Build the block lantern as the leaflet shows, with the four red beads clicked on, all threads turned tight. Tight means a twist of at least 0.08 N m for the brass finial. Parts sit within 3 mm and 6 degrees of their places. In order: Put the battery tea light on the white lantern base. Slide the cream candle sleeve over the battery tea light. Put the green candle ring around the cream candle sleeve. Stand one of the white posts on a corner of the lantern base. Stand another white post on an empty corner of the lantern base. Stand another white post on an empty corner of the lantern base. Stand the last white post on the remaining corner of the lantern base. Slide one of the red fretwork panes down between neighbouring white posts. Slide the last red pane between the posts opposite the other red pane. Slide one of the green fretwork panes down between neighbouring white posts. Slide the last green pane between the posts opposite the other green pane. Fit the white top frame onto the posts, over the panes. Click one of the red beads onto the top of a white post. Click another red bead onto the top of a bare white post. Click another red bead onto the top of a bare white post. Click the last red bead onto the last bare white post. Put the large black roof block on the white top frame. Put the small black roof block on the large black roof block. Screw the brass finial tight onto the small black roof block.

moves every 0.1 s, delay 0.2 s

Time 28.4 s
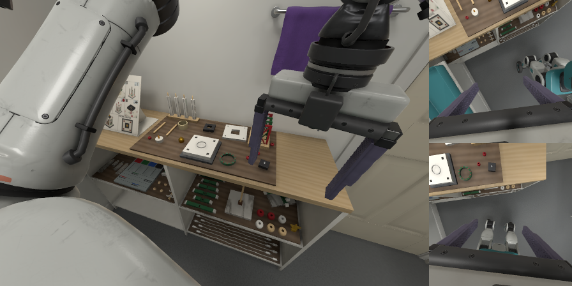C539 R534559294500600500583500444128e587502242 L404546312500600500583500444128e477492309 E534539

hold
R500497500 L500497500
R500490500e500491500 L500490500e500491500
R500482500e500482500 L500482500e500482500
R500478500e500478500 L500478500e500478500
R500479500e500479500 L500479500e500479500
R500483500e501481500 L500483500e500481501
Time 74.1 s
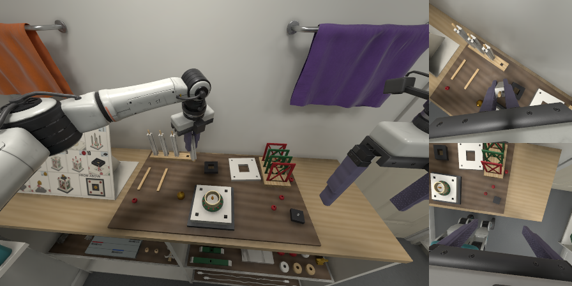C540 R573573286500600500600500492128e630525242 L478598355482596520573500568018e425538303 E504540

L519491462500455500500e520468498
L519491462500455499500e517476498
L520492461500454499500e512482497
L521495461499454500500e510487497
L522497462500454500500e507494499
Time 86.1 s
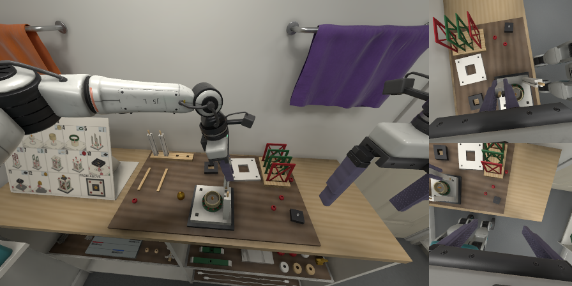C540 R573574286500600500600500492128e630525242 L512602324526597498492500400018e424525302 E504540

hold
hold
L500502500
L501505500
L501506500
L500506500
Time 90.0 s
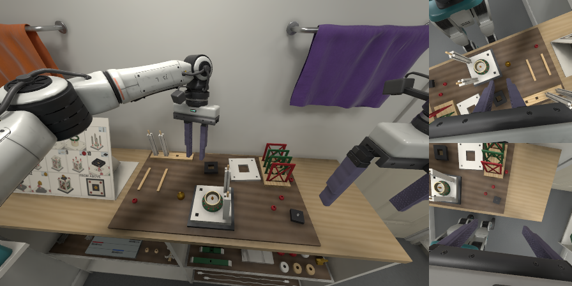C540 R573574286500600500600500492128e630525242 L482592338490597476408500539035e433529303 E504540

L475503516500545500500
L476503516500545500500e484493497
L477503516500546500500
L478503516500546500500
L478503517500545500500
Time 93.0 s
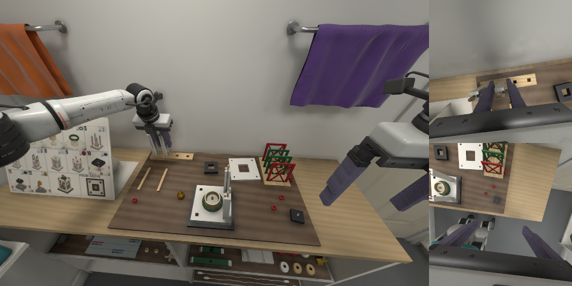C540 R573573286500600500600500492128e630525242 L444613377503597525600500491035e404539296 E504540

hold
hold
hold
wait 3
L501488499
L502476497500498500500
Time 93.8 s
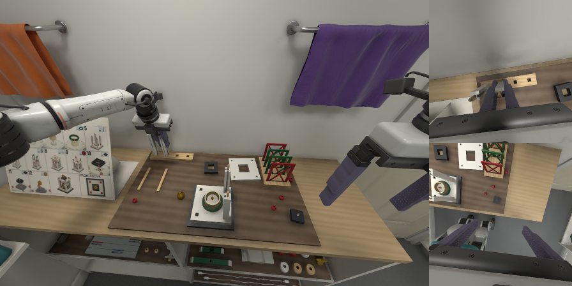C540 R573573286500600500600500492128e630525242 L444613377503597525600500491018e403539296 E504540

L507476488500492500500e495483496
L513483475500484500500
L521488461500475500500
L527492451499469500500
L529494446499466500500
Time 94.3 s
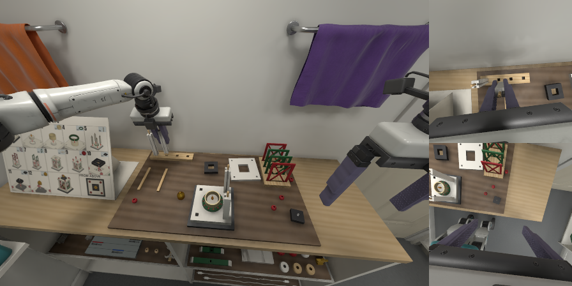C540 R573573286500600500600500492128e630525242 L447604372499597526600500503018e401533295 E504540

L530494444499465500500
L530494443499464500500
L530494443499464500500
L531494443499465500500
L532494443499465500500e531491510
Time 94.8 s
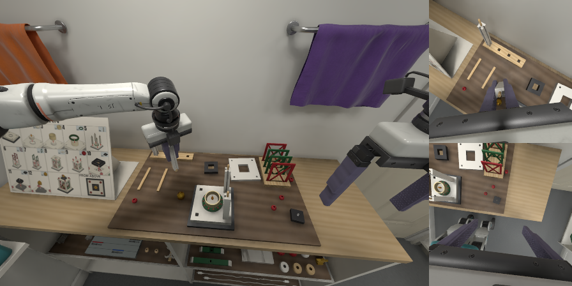C540 R573573286500600500600500492128e630525242 L462600342484596521579499562018e405528296 E504540

L531494444499466500500
L529495448499468499500
L524502458499474499500
L517509470499481500500
L509517484499490500500
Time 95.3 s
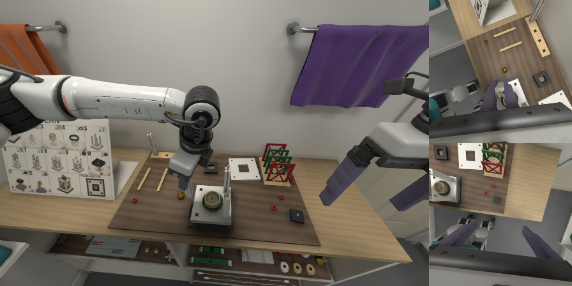C540 R573574286500600500600500492128e630525242 L478597312475596508526499597018e421524301 E504540

L504520494
L501514499500499499500
hold
hold
hold
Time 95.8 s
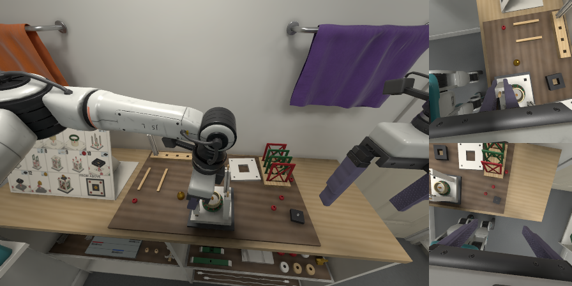C540 R573573286500600500600500492128e630525242 L483604303474597502508500600018e426528302 E504540

L499502500
L499504501
L499505500
L500506500
L500508500
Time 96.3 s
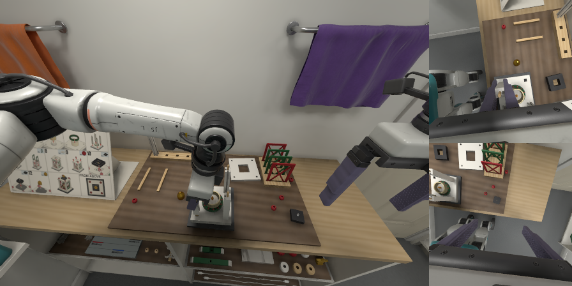C540 R573573286500600500600500492128e630525242 L483605304474597502508500600018e426529303 E504540

L500509500
L500507500
L500504500
L500502500
hold
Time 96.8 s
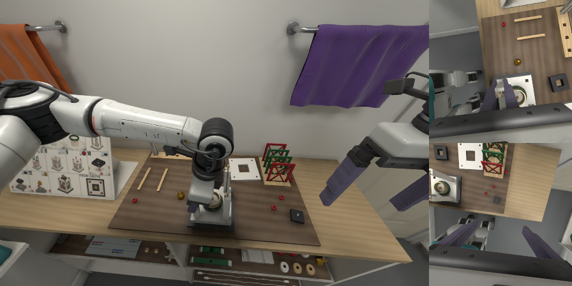C540 R573573286500600500600500492128e630525242 L483609304474597502508500600018e426531303 E504540

hold
L500501500500500500513
hold
hold
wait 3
L500492500
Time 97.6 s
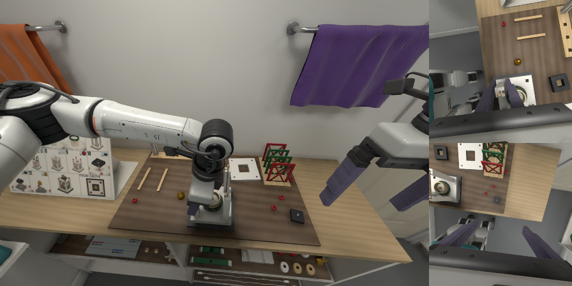C540 R573574286500600500600500492128e630525242 L483610304474597502508500600031e426531303 E504540

L500480500
L500469500
L500462500
L497463503499502500500
L491469507499506500500e491479493
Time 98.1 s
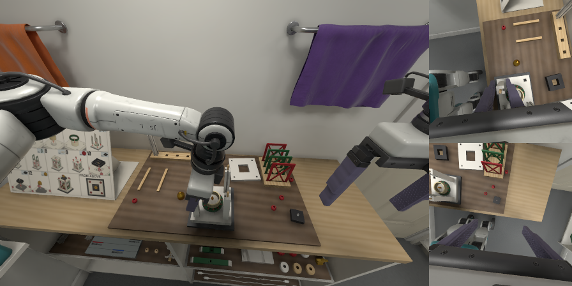C540 R573573286500600500600500492128e630525242 L483602304474597502508500600031e425527302 E504540

L480480514500512501500e483476490
L467491523501520502500e473487489
L458499531501527502504e462499487
L453501535501530502500
L453501537501532503500
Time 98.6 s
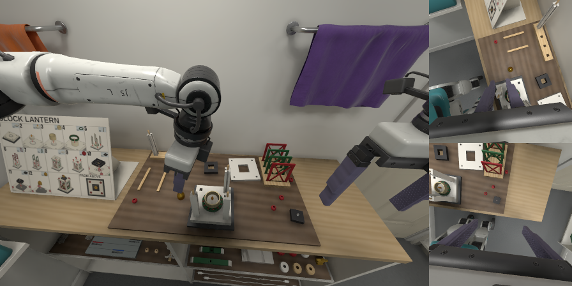C540 R572573286500600500600500492128e630525242 L474588310474596507527500596031e417517298 E504540

L454502539502533503500
L458505543502533503500
L464508547502532502500
L469510550502532502500
L472512552503533502500e482511487
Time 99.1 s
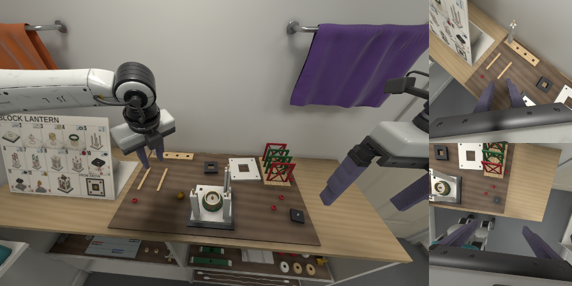C540 R573573286500600500600500492128e630525242 L449589331480595524577500564035e393522287 E504540

L475513552503532501500e488509491
L478512550503530500500
L482510541503525500500
L488507530503518500500
L494504518502511500500
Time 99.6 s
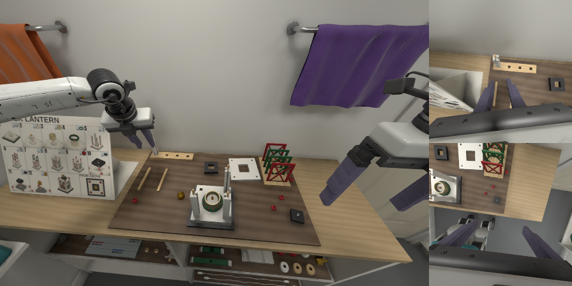C540 R573573286500600500600500492128e630525242 L434595359497594535599500510035e384529282 E504540

L499501507
hold
hold
L500500500
L500505504
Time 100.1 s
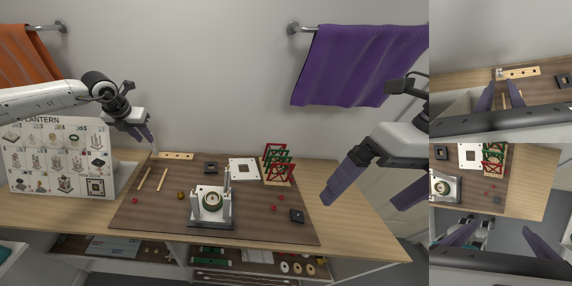C540 R573573286500600500600500492128e630525242 L430597368503593537600500492035e384531282 E504540

L502514512500501500500
L503521517
L502526519
L501525519
L501521516
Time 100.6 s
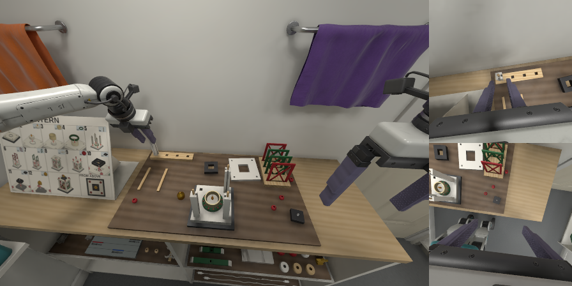C540 R573573286500600500600500492128e630525242 L431603372504593537600500491035e387533285 E504540

L501514511
hold
L500500501
L500500500500500500465
hold
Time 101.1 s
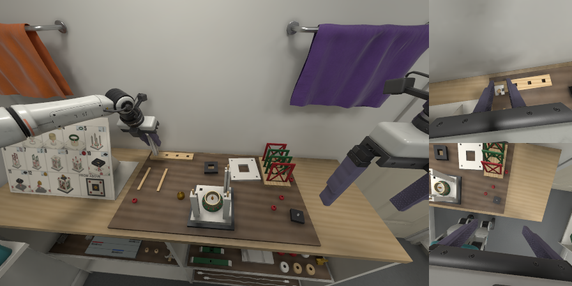C540 R573573286500600500600500492128e630525242 L432612379504593537600500491035e393538289 E504540

hold
hold
hold
hold
hold
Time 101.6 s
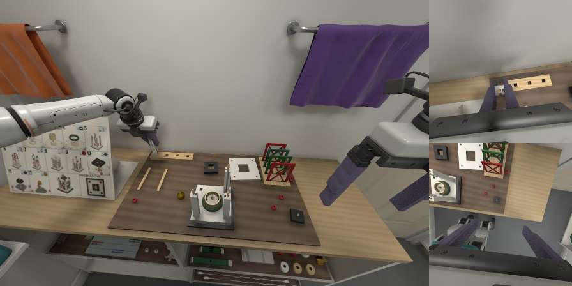C540 R573573286500600500600500492128e630525242 L432612379504593537600500491018e393538290 E504540

hold
L500489500
L501478499
L509476492
L518481484
L529487474
L539492466e499489498
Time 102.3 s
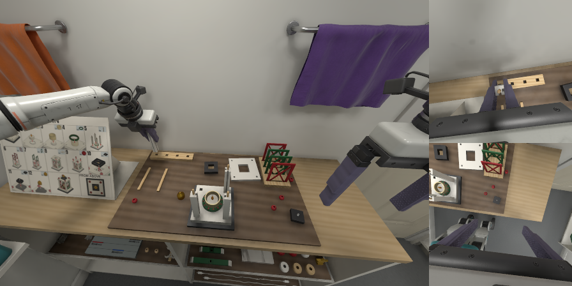C540 R573573286500600500600500492128e630525242 L434604377504593537600500491018e392535289 E504540

L543494463
L545494461
L545495460
L544494461
L545494461500499500500
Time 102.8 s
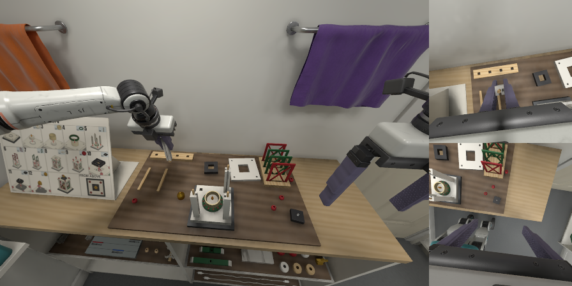C540 R573573286500600500600500492128e630525242 L456600357503593537600500491018e392530289 E504540

L545494461
L542494464e525488512
L538496467
L529503474
L521510482
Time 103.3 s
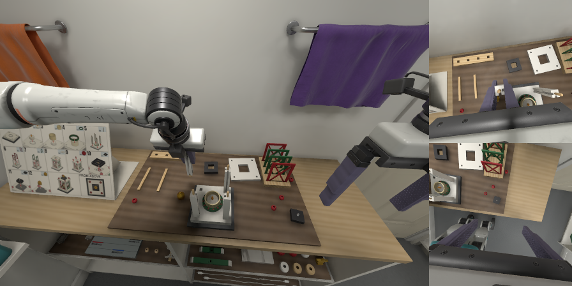C540 R573573286500600500600500492128e630525242 L480596336503592538600501492018e403525295 E504540

L510517491
L503520497
L500513500
hold
hold
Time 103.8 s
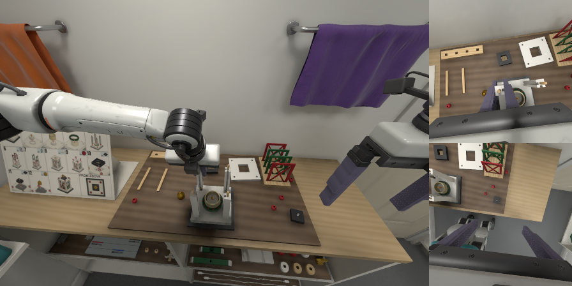C540 R573573286500600500600500492128e630525242 L487603329503593537600500492018e412527298 E504540

hold
L500502501
L499504501499500500500
L499505500
L500506500
L500508500
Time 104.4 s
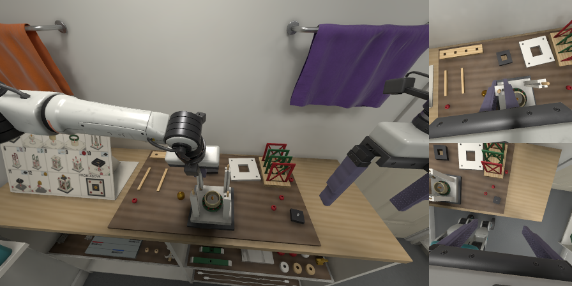C540 R573573286500600500600500492128e630525242 L487605330503593537600500492018e412528299 E504540

L500509500
L500507500
L500504500
L500502500
hold
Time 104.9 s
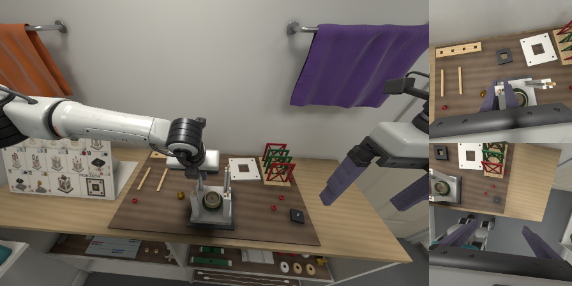C540 R573573286500600500600500492128e630525242 L487609330503593537600500492018e412530299 E504540

hold
L500501500500500500513
hold
hold
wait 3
R498502506500505500500 L500492500
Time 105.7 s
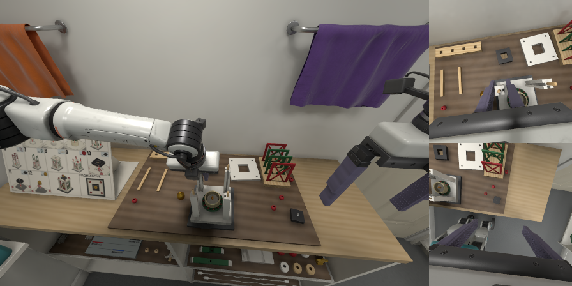C540 R573573286500600500600500492128e630525242 L487609330503593537600500492031e412530299 E504540

R496507516501513500500 L500479500
R492512529503524499500 L500468500
R489517541504535498500 L500461500
R486520548504541498460e481493534 L497459495499500500500
R486521550505543497460e476493537 L493463485497500500500
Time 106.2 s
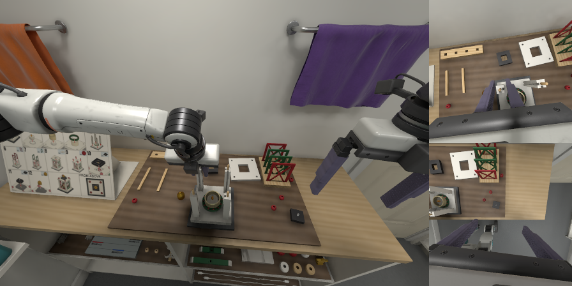C540 R571576293501600502596500472128e628525247 L487601330503593537600500492031e411526298 E504540

R487520550505543496460e471495539 L483469474495499500500
R486521550504543496500e466498540 L469476465493498501500
R487520548503542496460 L457482465491498501500
R488519544503540496460 L447488472491499501500
R490515537502533496460 L441492479491499501500e452507464
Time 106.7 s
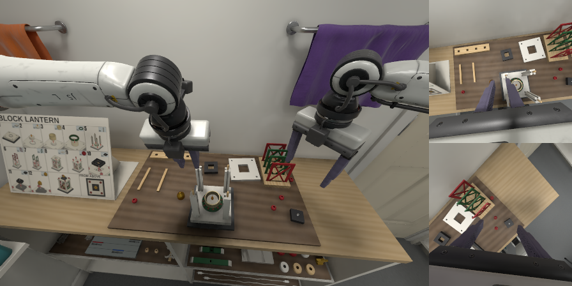C540 R563588320510599504546498411088e613522269 L479582319502595531600500493031e403517292 E504540

R492511526502524497466 L439493482490498501500e454509460
R495506515502514498500 L439494483490498501500e459513458
R499502506 L439494483491499501500
R500500502501501500500 L440494483491499501500
L443494484491498501500
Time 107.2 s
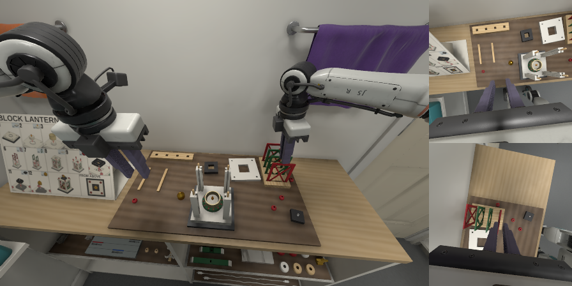C540 R559595337517598498493499400014e597524282 L448577307501599515600499496031e378522272 E504540

R500500500500500500500 L451496486493499501500
L464497490495499501500
L478498495496499502500
hold
L498501500
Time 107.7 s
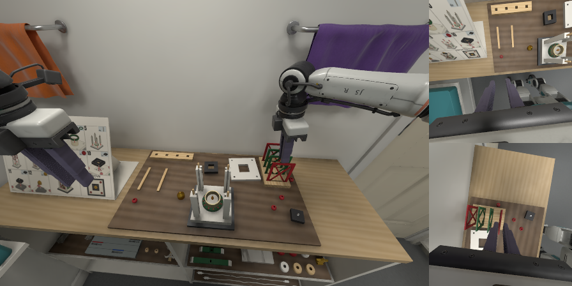C540 R559595338518598498492500400014e597524282 L421573300501600502600499497031e366530253 E504540

hold
L500500500500500500500
R502507500 L500500500
R505519500
R506529500
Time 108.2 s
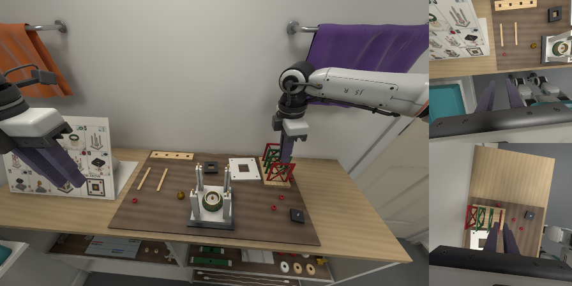C540 R559595338518598498492500400014e597524282 L419573299500600500600500498031e365530252 E504540

R506534500
R506533499
R505528499
R504519500
R502508500
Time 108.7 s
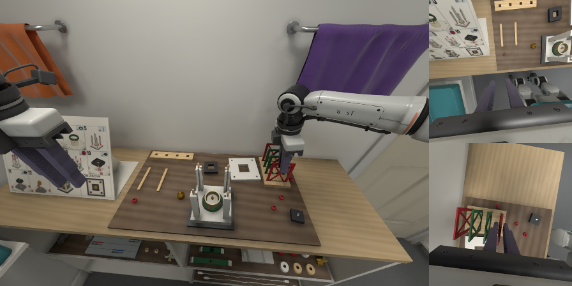C540 R562610337518598498492500400014e598531282 L419573299500600500600500498031e365530252 E504540

R500501500
hold
R500500500500500500486
hold
R500500500
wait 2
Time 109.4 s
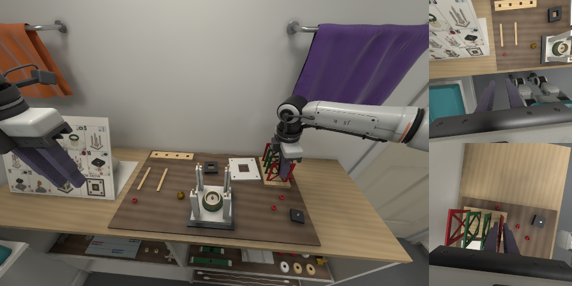C540 R563615337518598498492500400014e599534282 L418573299500600500600500498031e365530252 E504540

hold
hold
hold
R500488500
R498476499
R489470494
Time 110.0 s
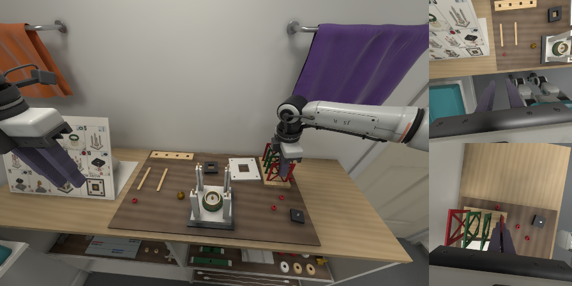C540 R563615337518598498492500400003e599534282 L419573299500600500600500498031e365530252 E504540

R479471488
R465471482e488482504
R455472476e482480506
R451472473
R451471472
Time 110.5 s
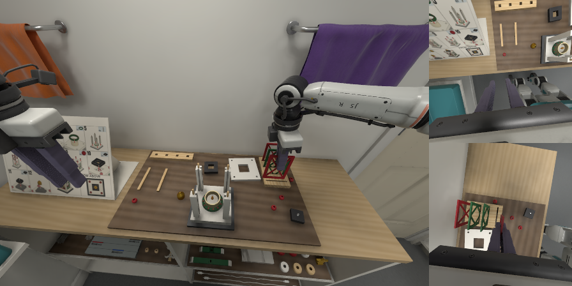C540 R553600332517598499492500400003e597526283 L418573299500600500600500498031e365530252 E504540

R451471473
R450471473
R450471473
R451472473
R453473474
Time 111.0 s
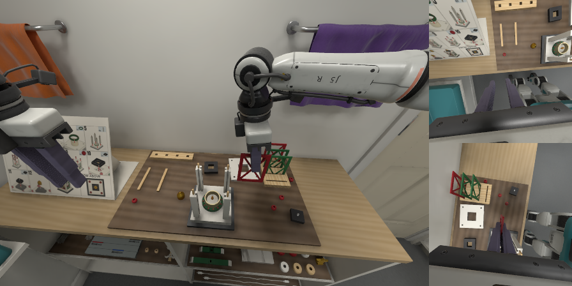C540 R526584318518598499492500400003e582516287 L418573299500600500600500498031e365530252 E504540

R457476476
R466485481
R475495487
R486508493
R495517498
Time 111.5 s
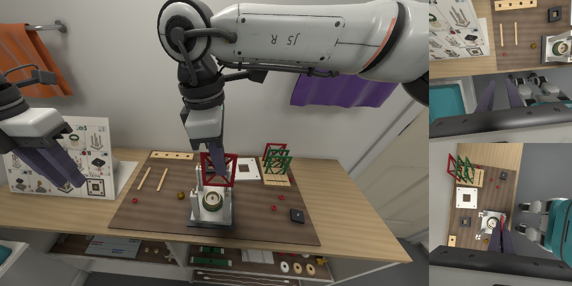C540 R502571304518598499492500400003e563508288 L419573299500600500600500498031e365530252 E504540

R500513500
R501504500
hold
hold
R500504500e500497499
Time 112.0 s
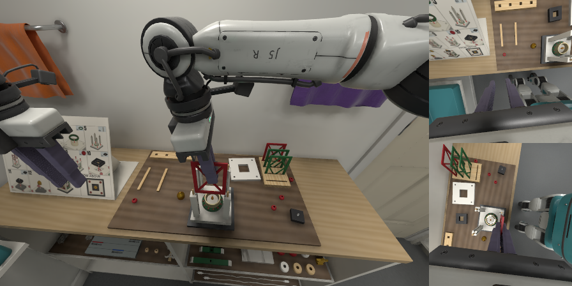C540 R498575302518598498492500400003e560510288 L419573299500600500600500498031e365530252 E504540

R500507500e501499500
R500507500 L500500500
R501506500
R501504500
hold
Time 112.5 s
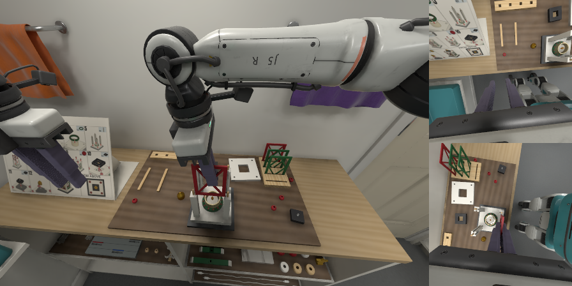C540 R498578302518598498492500400003e560511289 L419574299500600500600500498031e365531252 E504540

hold
hold
R500511500
R500523500
R500529501
R499531500
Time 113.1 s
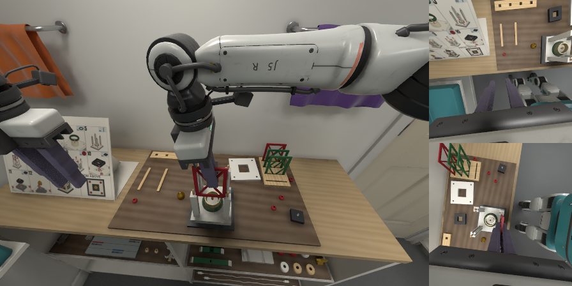C540 R499581302517598498492500400003e560512289 L419574299500600500600500498031e365531252 E504540

R500532500
R500532500
R500531500
R500528500
R500522500
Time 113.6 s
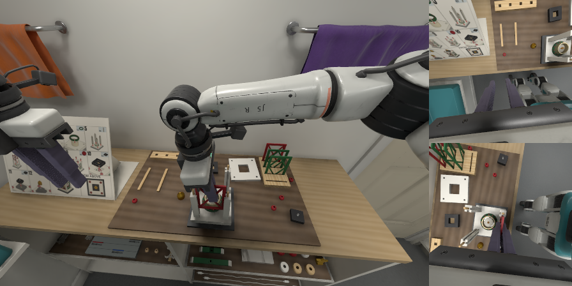C540 R498598303518598498492500400003e560520292 L419574299500600500600500498031e365530252 E504540

R500515499
R500507500
hold
hold
hold
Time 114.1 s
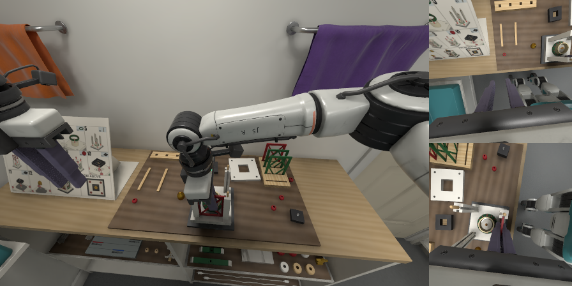C540 R498608303518598499492500400003e559526293 L418574299500600500600500498031e365531252 E504540

R500502500500500500511
hold
hold
hold
hold
hold
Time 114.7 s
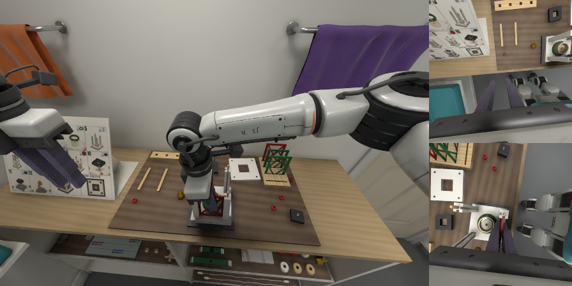C540 R499608303518598499492500400014e559526293 L419574299500600500600500498031e365531252 E504540

R500493500
R500481500
R500469500
R500461500
R503462506
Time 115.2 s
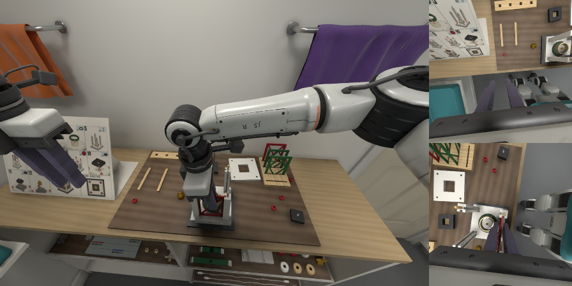C540 R499603302518598499492500400014e560524293 L418574299500600500600500498031e365531252 E504540

R507468517500500499500
R513474531500500497500
R519479543501500496500
R526484548501500496500
R533490549501500496500
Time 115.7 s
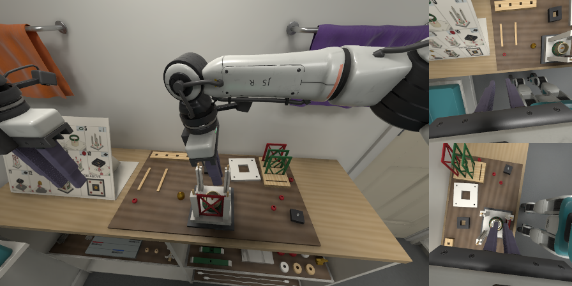C540 R503585312520598499492500400014e561516291 L419574299500600500600500498031e365530252 E504540

R538498546502500495500
R543507541502500495500
R545512537502500496500
R547515535502500496500
R548516535501500495500
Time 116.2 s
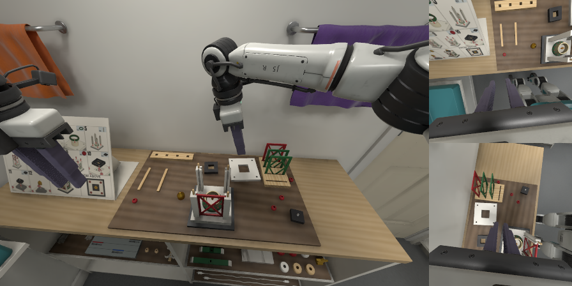C540 R523583337528596500492503400014e563517291 L419574299500600500600500498031e365530252 E504540

R548516534501500495500
R545515533502500496500
R543514532502500496500
R536512526501500496500
R525508519
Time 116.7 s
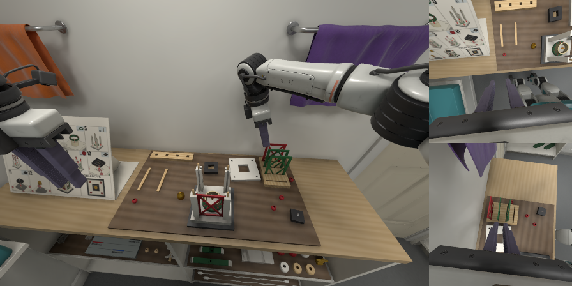C540 R549591355535594501491505400014e568524292 L418574299500600500600500498031e365531252 E504540

R514505512
R506502505502500499500
hold
hold
hold
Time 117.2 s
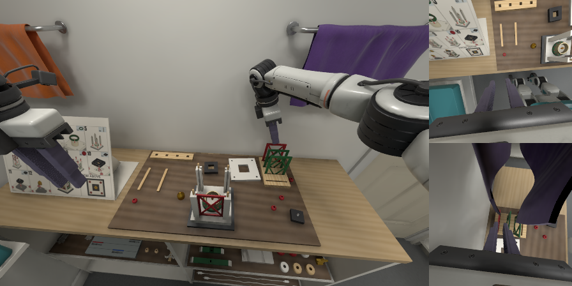C540 R559595363538592503492506401014e566528293 L418574299500600500600500498031e365531252 E504540

R504508504
R508516507
R509523505
R510526502500499500500
R511527499
